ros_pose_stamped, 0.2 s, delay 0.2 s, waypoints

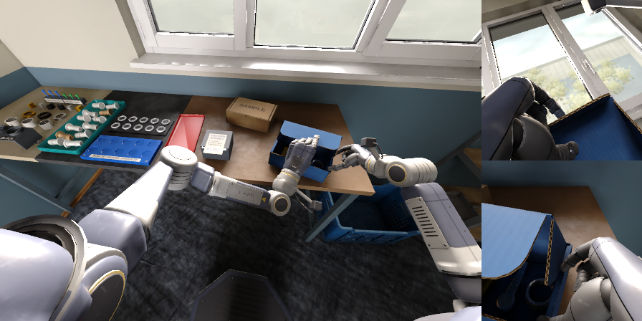R 568 -257 87, 21 53 -82, 95 -32 3, 43, tips 20 7 125, 16 87 125, 6 44 70, -9 41 62, -21 40 56. L 558 -156 165, 88 -42 -23, -22 7 -97, 18, tips 15 -25 125, 15 -72 125, 7 -43 66, -10 -41 58, -22 -41 54. Base. Head 10 50. Camera 106 13 579, 63 11 -77, 17 -99 0
right_pose: {position: {x: 0.5685, y: -0.2569, z: 0.0866}, orientation: {x: -0.773, y: -0.561, z: -0.250, w: 0.160}}
right_gripper: {position: 0.0433}
right_thumb: {thumb_x: 0.0199, thumb_y: 0.0069, thumb_z: 0.1247}
right_index: {index_x: 0.0161, index_y: 0.0866, index_z: 0.1254}
right_middle: {middle_x: 0.0062, middle_y: 0.0439, middle_z: 0.0697}
right_ring: {ring_x: -0.0095, ring_y: 0.0406, ring_z: 0.0620}
right_little: {little_x: -0.0211, little_y: 0.0398, little_z: 0.0560}
left_pose: {position: {x: 0.5575, y: -0.1564, z: 0.1651}, orientation: {x: -0.431, y: 0.655, z: -0.530, w: 0.323}}
left_gripper: {position: 0.0177}
left_thumb: {thumb_x: 0.0150, thumb_y: -0.0249, thumb_z: 0.1248}
left_index: {index_x: 0.0149, index_y: -0.0723, index_z: 0.1252}
left_middle: {middle_x: 0.0068, middle_y: -0.0430, middle_z: 0.0656}
left_ring: {ring_x: -0.0100, ring_y: -0.0409, ring_z: 0.0582}
left_little: {little_x: -0.0220, little_y: -0.0406, little_z: 0.0536}
base: {forward: 0.0000, left: 0.0000, turn_left: 0.000}
head: {pan: 0.173, tilt: 0.874}

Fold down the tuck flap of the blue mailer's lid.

right_pose: {position: {x: 0.5673, y: -0.2560, z: 0.0771}, orientation: {x: -0.775, y: -0.562, z: -0.236, w: 0.171}}
right_gripper: {position: 0.0420}
right_thumb: {thumb_x: 0.0149, thumb_y: 0.0079, thumb_z: 0.1246}
right_index: {index_x: 0.0151, index_y: 0.0853, index_z: 0.1256}
right_middle: {middle_x: 0.0061, middle_y: 0.0439, middle_z: 0.0706}
right_ring: {ring_x: -0.0096, ring_y: 0.0406, ring_z: 0.0622}
right_little: {little_x: -0.0206, little_y: 0.0398, little_z: 0.0573}
left_pose: {position: {x: 0.5561, y: -0.1558, z: 0.1817}, orientation: {x: -0.485, y: 0.710, z: -0.447, w: 0.247}}
left_gripper: {position: 0.0344}
left_thumb: {thumb_x: 0.0150, thumb_y: -0.0147, thumb_z: 0.1238}
left_index: {index_x: 0.0149, index_y: -0.0824, index_z: 0.1244}
left_middle: {middle_x: 0.0058, middle_y: -0.0429, middle_z: 0.0734}
left_ring: {ring_x: -0.0102, ring_y: -0.0419, ring_z: 0.0645}
left_little: {little_x: -0.0216, little_y: -0.0398, little_z: 0.0573}
base: {forward: 0.0004, left: -0.0004, turn_left: 0.000}
head: {pan: 0.171, tilt: 0.874}
